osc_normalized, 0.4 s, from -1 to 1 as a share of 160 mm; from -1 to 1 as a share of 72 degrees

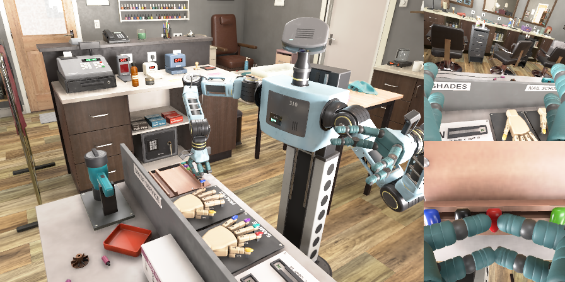R 381 -211 10, 0 0 -100, -12 -99 0, 4, tips 19 -10 109, 19 10 109, -19 6 108, -19 -6 108. L 423 430 393, 92 -40 -7, -37 -90 24, 112, tips 19 66 131, 19 -66 131, -19 -66 131, -19 66 131. Base. Camera 1051 706 704, -57 -71 -42, -78 62 1

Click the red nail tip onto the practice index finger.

[0.015, 0.106, 0.227, 0.000, 0.000, -0.010, 1.00, 0.000, 0.015, -0.011, 0.000, -0.020, -0.013, 0.000, -0.007, -0.005, 0.000, 0.015, -0.011, 0.000, 0.000, 0.000, 0.000, 0.000, 0.000, -1.00, 0.000, 0.000, 0.000, 0.000, 0.000, 0.000, 0.000, 0.000, 0.000, 0.000, 0.000, 0.000, 0.000, 0.000, 0.000]
